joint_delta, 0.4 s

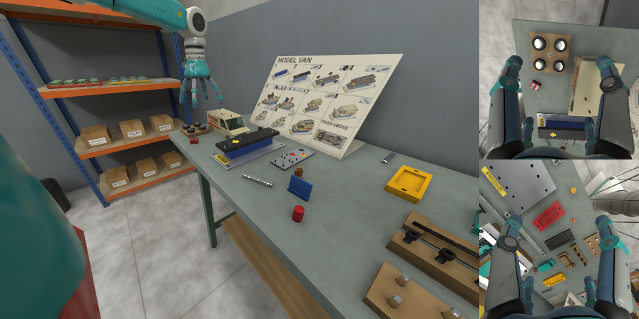R joints 77 76 -53 126 106 -98 -21, 354 -276 253, 0 0 -100, 0 100 0, 126, tips 0 -73 123, 72 0 123, 0 72 123, -72 0 123. L joints 71 77 -79 63 -78 80 38, 501 562 127, -1 -1 -100, 80 61 -1, 126, tips 0 73 123, 73 0 123, 0 -73 123, -73 0 123. Torso joints 487. Base. Head 42 32. Camera 143 60 252, 63 56 -53, 66 -75 0

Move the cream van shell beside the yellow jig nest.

Rr500500500 L486495498488497483492500t500500500i500500500m500500500r500500500 B500500500
